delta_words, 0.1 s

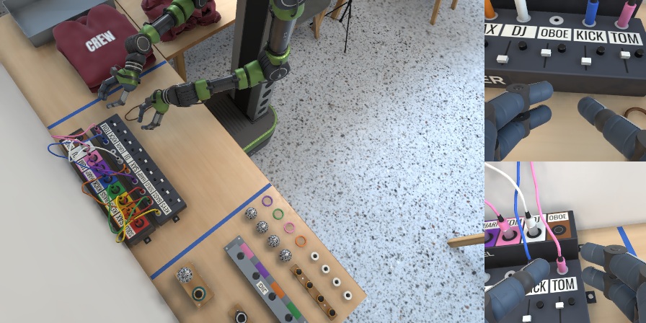R -406 1079 630, -70 45 -55, -61 1 79, 26, tips 0 -22 145, 12 22 147, -12 21 146. L -291 1188 599, -61 60 -51, -62 3 78, 21, tips 0 20 146, 12 -19 147, -12 -19 147. Base. Camera 2020, 9 93 35, 100 -9 0

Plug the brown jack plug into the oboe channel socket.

R right 2 away 40 tipaway 6 tipright 6 close 1t500501500i500500500m500500500 L right 8 down 11 away 36 tipaway 8 ccw 1 tipright 8t500499500i500499500m500501500 B500500500
